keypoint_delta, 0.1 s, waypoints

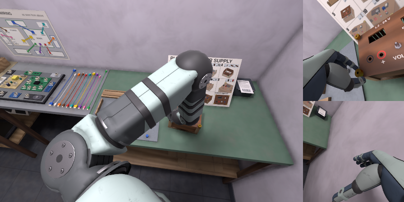R 520 214 -184, 0 100 0, 69 0 73, 81, tips 13 -10 103, 18 89 104, 3 90 105, -11 90 102. L 101 668 404, -1 100 0, 24 0 -97, 12, tips 14 -21 104, 13 -55 106, 6 -38 55, -8 -35 49. Base. Head 43 52. Camera 763, 0 79 62, 100 0 0

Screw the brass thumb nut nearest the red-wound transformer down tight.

R499500500501499499501499499 L501499500496501510501501494t501492498i500509498m500500502r500500502 B500500500 E497500
